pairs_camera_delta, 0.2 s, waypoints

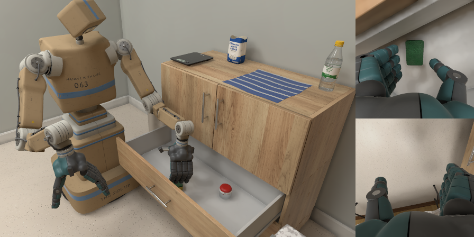R -383 294 1019, 15 92 36, 90 -28 33, 156, tips 0 -96 181, 43 93 184, 14 93 184, -14 93 184, -43 93 184. L -9 286 1362, -16 90 40, -29 -44 85, 82, tips 0 55 180, 43 -53 183, 14 -53 183, -14 -53 183, -43 -53 183. Camera 1013, 0 -87 -49

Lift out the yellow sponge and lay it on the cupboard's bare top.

R: position x=+0 y=+0 z=+0 thumb thumb_x=+0 thumb_y=+0 thumb_z=+0 index index_x=+0 index_y=+0 index_z=+0 middle middle_x=+0 middle_y=+0 middle_z=+0 ring ring_x=+0 ring_y=+0 ring_z=+0 little little_x=+0 little_y=+0 little_z=+0 | L: position x=-3 y=+19 z=+10 rotation rx=-0.1 ry=+0.1 rz=-0.1 grip=+1 thumb thumb_x=+0 thumb_y=+0 thumb_z=+0 index index_x=+0 index_y=+0 index_z=+0 middle middle_x=+0 middle_y=+0 middle_z=+0 ring ring_x=+0 ring_y=+0 ring_z=+0 little little_x=+0 little_y=+0 little_z=+0
